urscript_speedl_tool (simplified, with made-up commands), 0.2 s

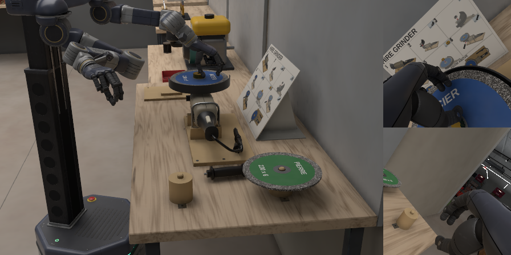R -249 489 1376, 37 82 -43, 52 -57 -63, 26, tips 15 26 124, 24 68 125, 7 68 125, -10 40 66, -21 39 59. L 57 528 1770, 8 100 0, -100 8 -2, 40, tips 24 -26 123, 24 -82 125, 6 -81 125, -10 -40 66, -21 -39 59. Base. Camera 738, -1 39 92, 100 2 0

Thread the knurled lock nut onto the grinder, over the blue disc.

right: speedl(in_tool([-0.003, -0.001, 0.000, 0.00, 0.00, 0.00]), a=5)
right: rq_move(186)
right: set_thumb([0.000, 0.000, 0.000])
right: set_index([0.000, 0.000, 0.000])
right: set_middle([0.000, 0.000, 0.000])
right: set_ring([0.000, 0.000, 0.000])
right: set_little([0.000, 0.000, 0.000])
left: speedl(in_tool([-0.035, 0.052, -0.005, 0.00, -0.02, -0.18]), a=5)
left: rq_move(97)
left: set_thumb([-0.008, 0.033, 0.000])
left: set_index([0.000, 0.000, 0.000])
left: set_middle([0.000, 0.000, 0.000])
left: set_ring([0.000, 0.000, 0.000])
left: set_little([0.000, 0.000, 0.000])
set_base([0.000, 0.000, 0.00])
